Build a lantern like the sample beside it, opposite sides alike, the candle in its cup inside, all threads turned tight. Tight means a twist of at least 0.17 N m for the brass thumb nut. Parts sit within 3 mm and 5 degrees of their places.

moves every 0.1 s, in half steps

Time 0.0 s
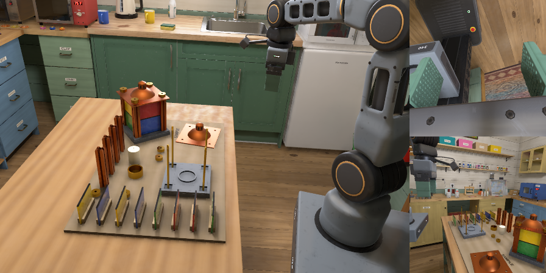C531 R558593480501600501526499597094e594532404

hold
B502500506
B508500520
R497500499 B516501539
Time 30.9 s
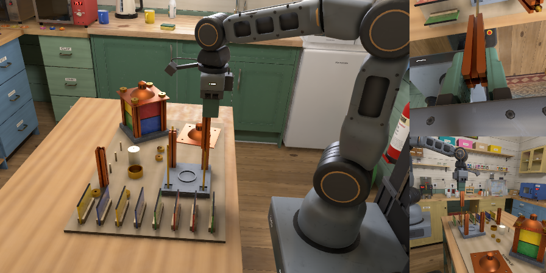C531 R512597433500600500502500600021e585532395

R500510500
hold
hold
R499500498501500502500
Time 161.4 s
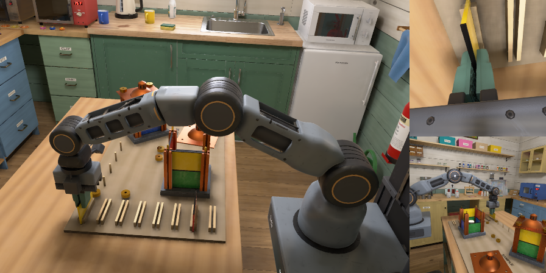C531 R433650408500600500600500496003e514576401

R500474500
R501448502
R504428505500504500500
R513426513500510500500
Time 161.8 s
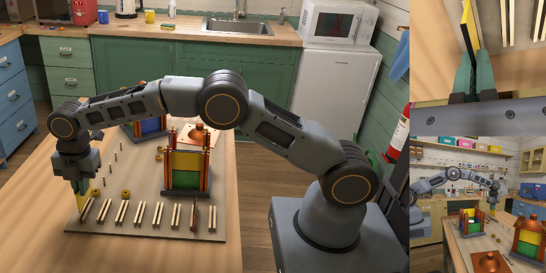C531 R434638409500600500600500494003e516573401

R533430529500528500500
R554436547500546500500
R564440556500554500500
R566442556499554498500
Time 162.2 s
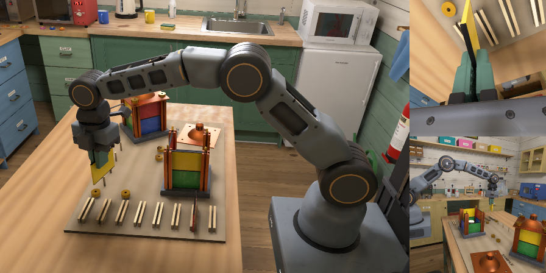C531 R446625419499600500592501460003e526559404

R566444558499556498500
R567446559502556499500
R569454561502556499500
R569460561499556498500
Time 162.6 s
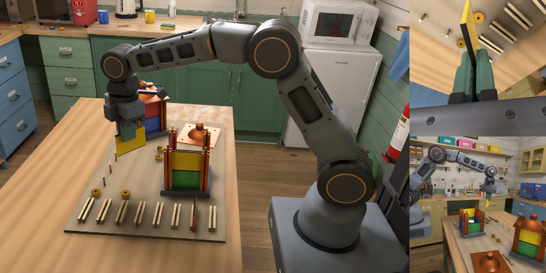C531 R461614432499600501567501426003e539548408

R573468566499556498500
R576476567500556500500
R578482566500556500500
R576488567502554499500
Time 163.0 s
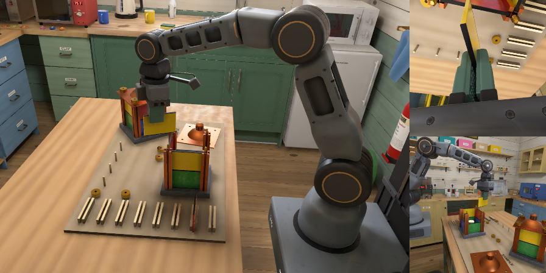C531 R478609447499600500530500405003e551541410

R573492566501552497500
R567494559499548498500
R548496543500534500500
R530498526502520499500
